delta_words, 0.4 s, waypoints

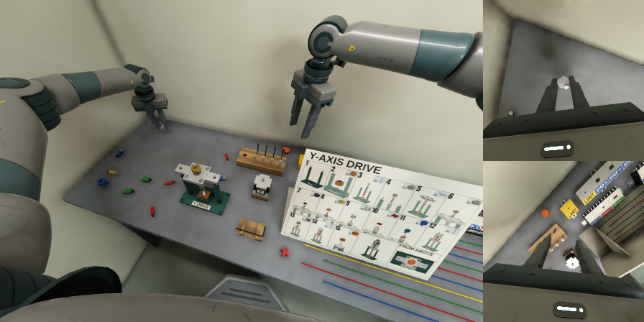R 193 391 468, 0 100 0, 36 0 -93, 61. L -385 560 687, -2 99 14, 99 0 17, 29. Base. Head 9 50. Camera 1397, 0 77 64, 100 0 0

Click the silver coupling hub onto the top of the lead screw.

L right 92 up 78 near 132 tipnear 1 ccw 12 close 29 B500500500 E500499
